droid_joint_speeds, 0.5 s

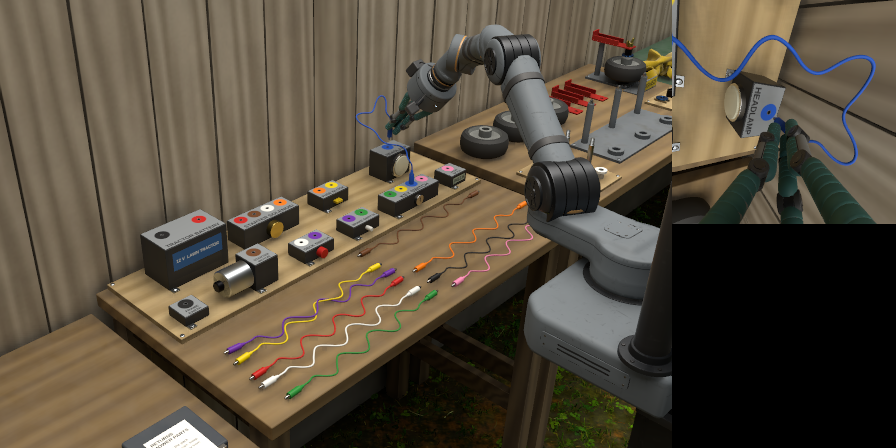R joints 5 26 51 63 24 41 -34, 814 -251 146, 64 0 -77, 38 87 31, 9. Torso joints 722. Base. Camera -401 1159 937, 61 -61 -50, -70 -71 1

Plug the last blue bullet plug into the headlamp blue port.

[0.02, -0.05, 0.06, -0.09, -0.05, 0.02, 0.06, 1.00, 0.000, 0.000, 0.000, 0.000]
